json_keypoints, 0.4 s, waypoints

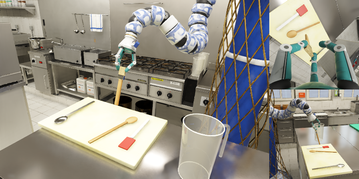R 731 44 338, 37 29 -88, 89 -37 25, 39, tips 0 -29 147, 21 12 146, -25 15 147. Camera 916 907 585, -27 -89 -38, -96 28 3
{"arm": {"points": [686.2, 8.9, 443.7, 704.6, 54.7, 330.4, 757.3, 32.7, 345.5], "thumb": [0.0, -29.3, 146.8], "index": [21.2, 12.0, 145.7], "middle": [-25.0, 14.5, 146.8]}}

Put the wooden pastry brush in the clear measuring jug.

{"arm": {"points": [640.5, 100.9, 492.0, 669.2, 146.8, 383.3, 702.5, 132.6, 392.6], "thumb": [0.0, -21.3, 144.8], "index": [14.5, 8.4, 143.6], "middle": [-15.3, 7.6, 142.8]}}
